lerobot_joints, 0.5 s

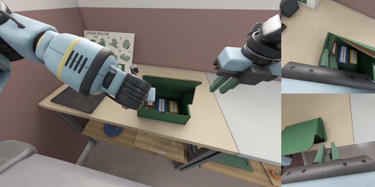R joints 152 43 -98 114 -74 89 -111, 468 -178 239, 23 2 -97, 0 -100 -2, 20. L joints 146 22 -115 126 -120 75 -65, 503 70 121, 67 1 -74, 7 -100 5, 2. Torso joints 381. Base. Head 12 45. Camera 203 16 436, 69 15 -71, 21 -98 0
{"right_j1.pos": 152.2, "right_j2.pos": 43.3, "right_j3.pos": -97.7, "right_j4.pos": 113.7, "right_j5.pos": -74.0, "right_j6.pos": 88.8, "right_j7.pos": -110.6, "right_grip.pos": 18, "left_j1.pos": 146.1, "left_j2.pos": 22.3, "left_j3.pos": -114.5, "left_j4.pos": 125.5, "left_j5.pos": -119.6, "left_j6.pos": 75.3, "left_j7.pos": -64.6, "left_grip.pos": 2, "t1.pos": 381.2, "forward.pos": 0.0, "left.pos": 0.0, "turn_left.pos": 0.0, "pan.pos": 11.9, "tilt.pos": 45.0}

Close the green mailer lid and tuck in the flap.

{"right_j1.pos": 153.1, "right_j2.pos": 25.7, "right_j3.pos": -95.9, "right_j4.pos": 86.9, "right_j5.pos": -59.1, "right_j6.pos": 99.7, "right_j7.pos": -117.7, "right_grip.pos": 18, "left_j1.pos": 143.9, "left_j2.pos": 19.9, "left_j3.pos": -117.9, "left_j4.pos": 129.7, "left_j5.pos": -131.7, "left_j6.pos": 80.5, "left_j7.pos": -55.3, "left_grip.pos": 1, "t1.pos": 379.2, "forward.pos": 0.0, "left.pos": 0.0, "turn_left.pos": 0.0, "pan.pos": 11.9, "tilt.pos": 45.0}
